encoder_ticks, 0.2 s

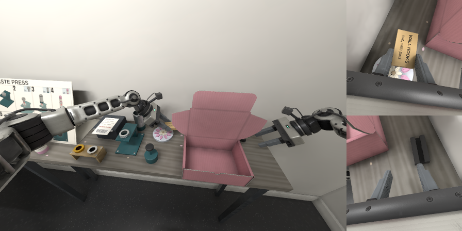R joints 68 63 -81 66 -50 72 -91, 497 -344 66, 11 68 -73, 99 -16 0, 52. L joints 70 39 -80 81 -72 54 -53, 531 75 82, 11 -68 -72, -99 -15 0, 43. Torso joints 439. Base. Head 6 39. Camera 125 8 473, 77 8 -63, 10 -100 0
2821,2764,1127,2799,1479,2863,1013,52,2843,2487,1142,2966,1234,2659,1448,43,439,0,0,2048,2113,2492

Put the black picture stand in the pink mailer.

2841,2709,1122,2753,1451,2863,1039,66,2837,2572,1144,3078,1227,2650,1480,29,439,0,0,2048,2113,2492
